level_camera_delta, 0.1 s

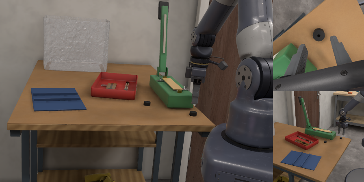R 240 338 1198, 0 100 1, -16 0 -99, 45. Base. Camera 402, 2 26 96, 100 -8 0

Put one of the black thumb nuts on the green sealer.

R500517499 B500500500
